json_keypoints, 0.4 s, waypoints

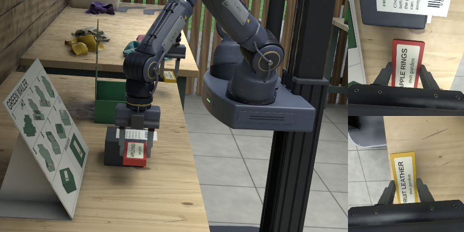R 266 -330 79, 0 -1 -100, 100 -2 0, 44. L 448 497 80, 0 0 -100, -100 8 0, 57. Base. Camera 565 1884 637, -14 -94 -31, -99 12 9
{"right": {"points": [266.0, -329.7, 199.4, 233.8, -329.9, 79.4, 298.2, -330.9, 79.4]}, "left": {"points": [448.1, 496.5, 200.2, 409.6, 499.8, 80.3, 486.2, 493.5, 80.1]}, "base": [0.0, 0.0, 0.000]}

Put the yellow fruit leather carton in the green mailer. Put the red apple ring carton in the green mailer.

{"right": {"points": [300.2, -329.1, 279.5, 271.9, -319.7, 159.5, 328.9, -337.5, 159.5]}, "left": {"points": [451.8, 452.3, 279.8, 415.2, 450.3, 159.8, 488.3, 454.4, 159.8]}, "base": [-0.1, 0.0, 0.000]}
